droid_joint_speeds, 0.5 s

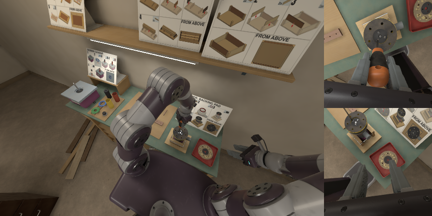R joints 40 2 31 127 59 42 33, 324 -245 380, 33 47 -82, 82 -58 -1, 44. L joints -21 16 32 100 0 31 165, 399 62 326, 1 0 -100, -59 -81 0, 33. Torso joints 967. Base. Camera 9 30 975, 55 25 -80, 42 -91 0

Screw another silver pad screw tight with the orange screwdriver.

[0.00, 0.00, 0.00, 0.00, 0.00, 0.00, 0.00, 0.53, 0.00, 0.00, 0.00, 0.01, 0.01, 0.00, -1.92, 1.00, 0.000, 0.000, 0.000, 0.000]
